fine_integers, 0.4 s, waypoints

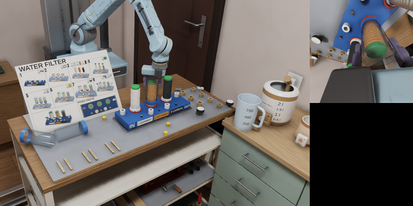R 583 130 961, -1 1 -100, -67 -74 0, 57. Base. Camera 1548 -616 1584, -69 52 -51, 58 81 5
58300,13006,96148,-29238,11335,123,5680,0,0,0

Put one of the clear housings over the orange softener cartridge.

59376,10841,96123,-21316,23229,140,4737,1,2,1
